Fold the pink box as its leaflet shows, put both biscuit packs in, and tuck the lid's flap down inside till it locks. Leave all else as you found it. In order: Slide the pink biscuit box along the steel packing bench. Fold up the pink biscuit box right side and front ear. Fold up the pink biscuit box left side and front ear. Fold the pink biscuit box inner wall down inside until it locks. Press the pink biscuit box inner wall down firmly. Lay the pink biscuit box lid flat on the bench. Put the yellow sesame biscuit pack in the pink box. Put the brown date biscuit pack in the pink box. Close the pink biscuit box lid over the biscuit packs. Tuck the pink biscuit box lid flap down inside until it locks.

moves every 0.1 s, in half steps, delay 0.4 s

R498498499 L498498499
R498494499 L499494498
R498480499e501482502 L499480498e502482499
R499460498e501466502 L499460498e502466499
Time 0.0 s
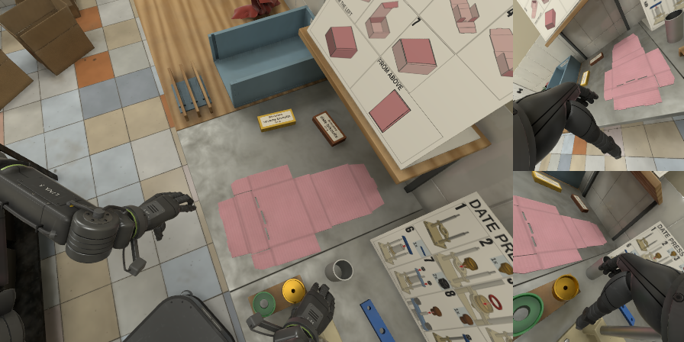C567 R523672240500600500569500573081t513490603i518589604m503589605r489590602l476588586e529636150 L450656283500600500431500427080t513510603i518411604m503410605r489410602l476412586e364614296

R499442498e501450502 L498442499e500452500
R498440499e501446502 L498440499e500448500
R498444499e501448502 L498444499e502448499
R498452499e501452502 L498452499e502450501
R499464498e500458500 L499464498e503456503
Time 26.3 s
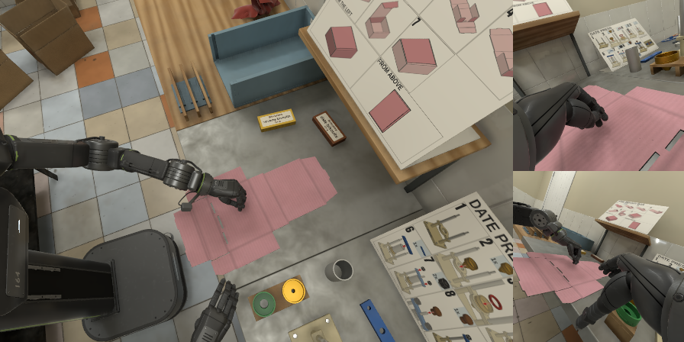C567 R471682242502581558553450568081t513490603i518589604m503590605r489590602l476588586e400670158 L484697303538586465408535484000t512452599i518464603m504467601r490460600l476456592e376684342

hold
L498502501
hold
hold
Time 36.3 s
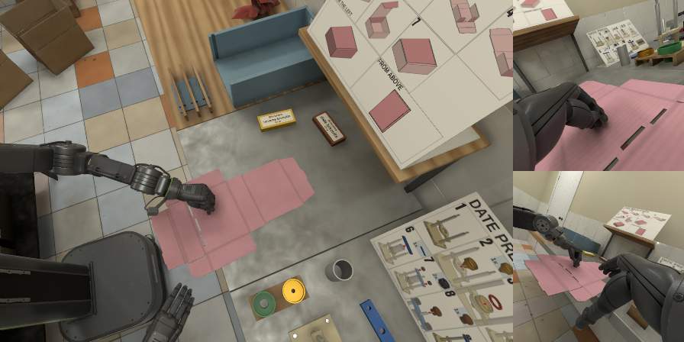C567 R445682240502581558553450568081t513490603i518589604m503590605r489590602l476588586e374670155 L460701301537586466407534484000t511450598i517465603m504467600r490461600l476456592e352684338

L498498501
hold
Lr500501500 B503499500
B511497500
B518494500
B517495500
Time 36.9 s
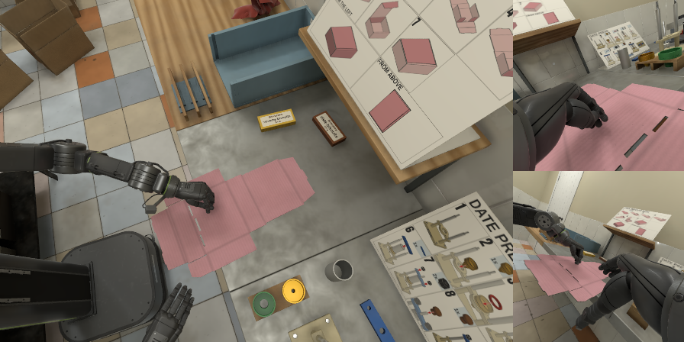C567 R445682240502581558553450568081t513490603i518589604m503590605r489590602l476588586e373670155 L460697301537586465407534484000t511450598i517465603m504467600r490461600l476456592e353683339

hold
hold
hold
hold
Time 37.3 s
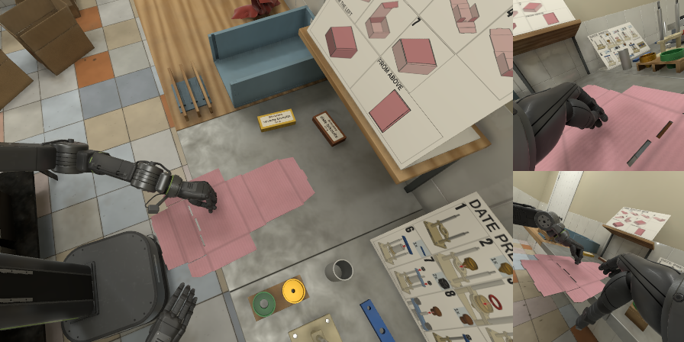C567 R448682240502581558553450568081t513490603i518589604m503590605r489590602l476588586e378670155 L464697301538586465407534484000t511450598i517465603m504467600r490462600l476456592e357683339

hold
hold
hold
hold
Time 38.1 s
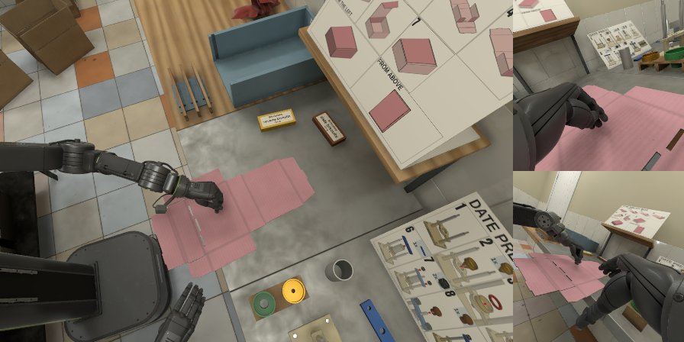C567 R451682240502581558553450568081t513490603i518589604m503590605r489590602l476588586e380670155 L467698301537586465407534484000t511450598i517465603m504467600r490462600l476456592e359683339

L503518505500496500500
L502524506
L501522504
L499516502
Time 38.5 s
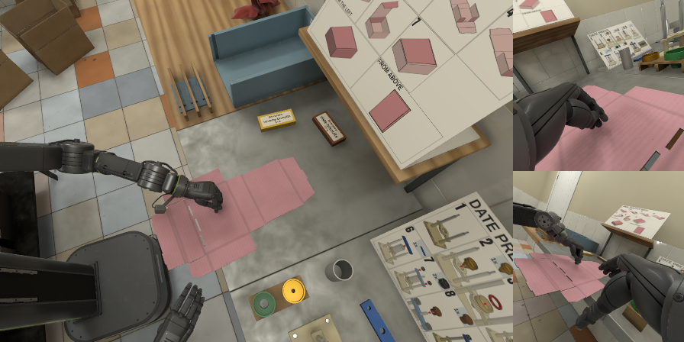C567 R451682240502581558553450568081t513490603i518589604m503590605r489590602l476588586e380670155 L466697301537586465407534484000t511450598i517465603m504467600r490462600l476456592e359683339

hold
hold
hold
hold
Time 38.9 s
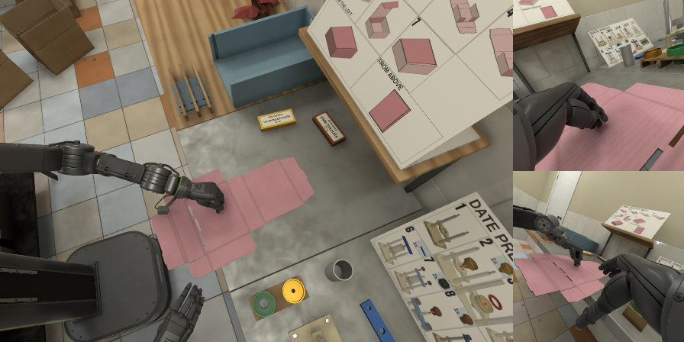C567 R451682240502581558553450568081t513490603i518589604m503590605r489590602l476588586e380670155 L467701302538586466408534482000t511450598i517465603m504467600r490462600l476456592e359684338

L498504501
hold
L498506501
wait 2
L498482501t506484489
L498460501t504495496i500502498m499492503r499493502l499494501
L500436500498500499500t502518505i501482504m499481505r499483503l499486501
L499432502t502531506i501471503m499472505r499474502l500479500
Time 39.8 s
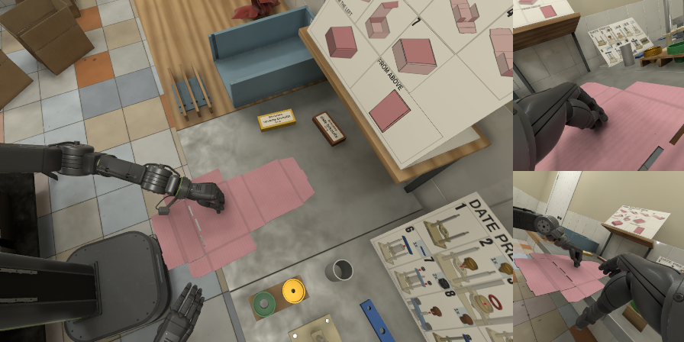C567 R451682240502581558553450568081t513490603i518589604m503590605r489590602l476588586e380670155 L467701302538586466408534482000t511450598i517465603m504467600r490462600l476456592e359684337

L498448501t501537507i502473503r500481501l501485499
Ll501492499
Lt500536509i500475506m499477509r500494499l501494499
Lt500534509
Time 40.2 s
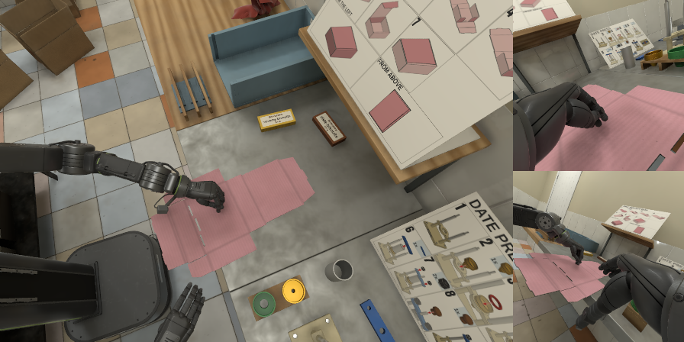C567 R451682240502581558553450568081t513490603i518589604m503590605r489590602l476588586e380670155 L468695302538586466408534482000t512450597i518462603m504465598r489452602l475448593e360682338

hold
Li501475507
Lt500534509
hold
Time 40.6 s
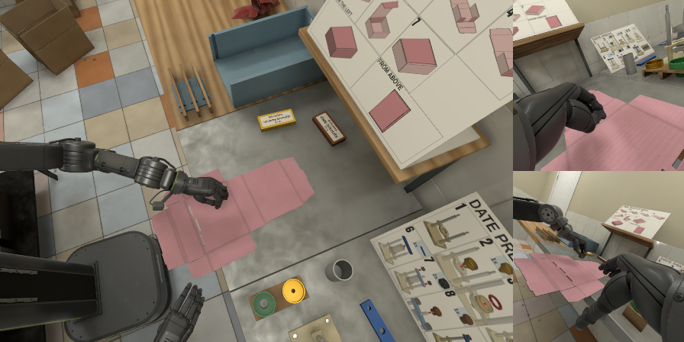C567 R451682240502581558553450568081t513490603i518589604m503590605r489590602l476588586e380670155 L468690302538586466408534482000t512452595i518462599m504462595r489437603l476435592e361681339

hold
Lt500535509
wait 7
Lt505518508i500492504m500495505r500492500l502501501
Lt511526509i500486505m500487507r501485500l502491498
Lt510533509r500485499l500487497
Lt510535510i499486506m500487508r499485498l498487496
Lt510538510i500486506r499485497l496488495
Lt510539510i500486506r499485496l496488494
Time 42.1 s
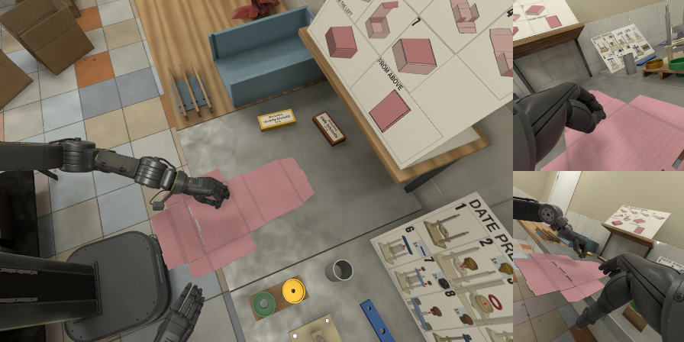C567 R451682240502581558553450568081t513490603i518589604m503590605r489590602l476588586e380670155 L468690302538586466408534482000t512453596i517463598m504463595r489427602l478431592e361681339

Lt510539509i500486506r499485495l496489494
Lr499488495l497489493
Lt511540509m500487508r499491496l497492494
Lr499493497l498494495
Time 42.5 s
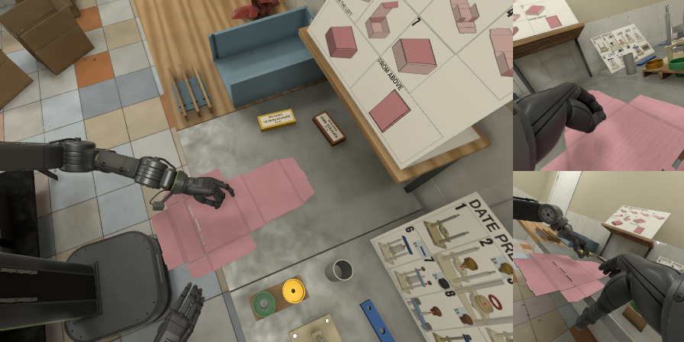C567 R451682240502581558553450568081t513490603i518589604m503590605r489590602l476588586e380670155 L468690302538586466408534482000t512454597i517463598m504463596r488410600l476416587e361681339

Li500486506r499495498l499497497
Lt512540508m500487507r500495498
Lt512540508i500486505m500487507r500495498
Li500486505r500496498l500498498
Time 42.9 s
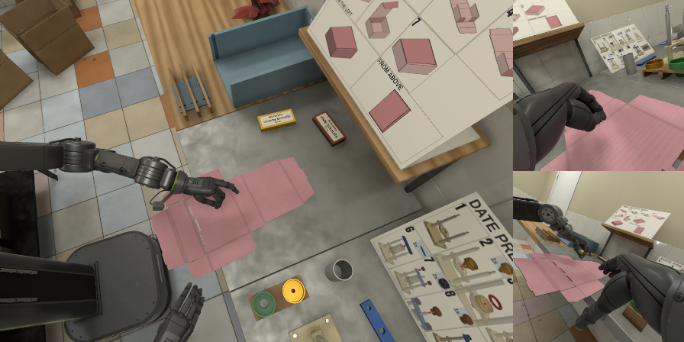C567 R451682240502581558553450568081t513490603i518589604m503590605r489590602l476588586e380670155 L468690302538586466408534482000t512454598i517463599m504462597r487395594l471402578e361681339

Lt501517505i500487505m499485507r501540513l503531513
Lt499527506i501478506m499482507r503550511l505532514
Lt499533505i501473505m499476507r503539507l506526510
Lt500534506i502467505m499470508r502507499l504502501
Lt498541507i501467506m499468508r500491499l502491499
Lt496548508i501461508m499462510r500485499l500487497
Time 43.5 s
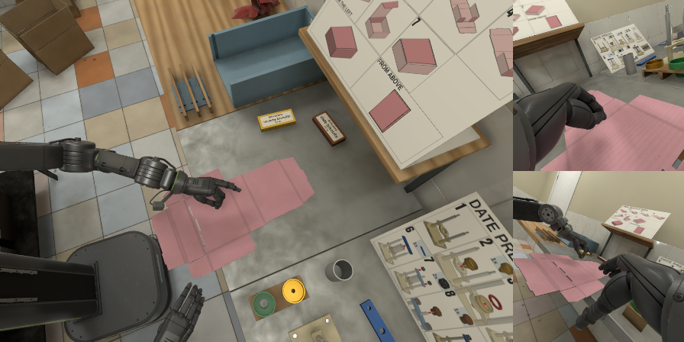C567 R451682240502581558553450568081t513490603i518589604m503590605r489590602l476588586e380670155 L468690302538586466408534482000t512453599i517462600m504462597r487394595l471406582e361681339

Lt499551509i501453507m499457511r500486499l500487495
Lt500551509i501456508r500487500l500492496
Lt497555507i502456507
Lt501535499i499482498m500477502r500496500l499495497
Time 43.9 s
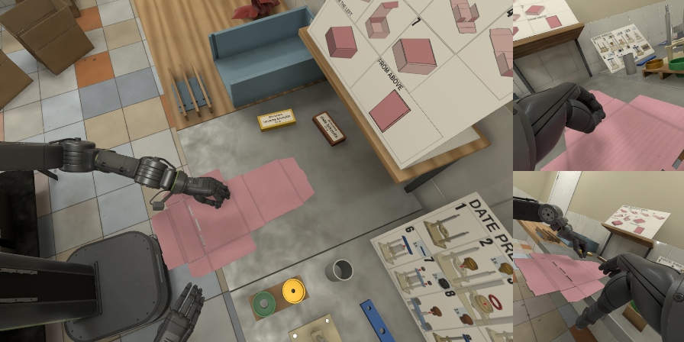C567 R451682240502581558553450568081t513490603i518589604m503590605r489590602l476588586e380670155 L468690302538586466408534482000t512453596i517461598m504460595r490428603l477427591e361681339

Lt502515497i499491498m501488499r500498500
hold
hold
L499506502t500496501i500505501m500504500r500505500l500505502
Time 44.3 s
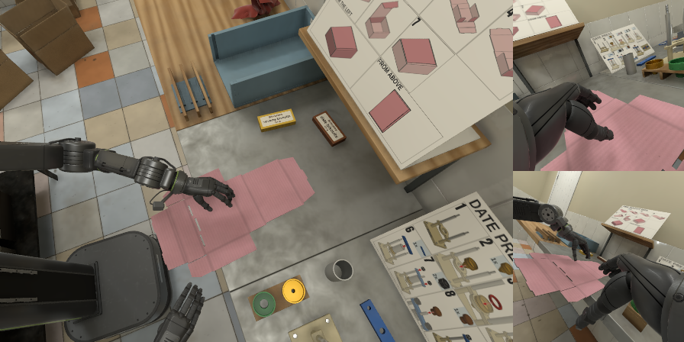C567 R451682240502581558553450568081t513490603i518589604m503590605r489590602l476588586e380670155 L468690302538586466408534482069t510501605i519418606m503419606r489411602l477416588e361681339

L499512502i500505501
L499518502t500494501i500504500l500505503
L496520501t500493501i500499499m500504500r500504500l499506502
L496520501t500495500m500504499r500504500l499505501
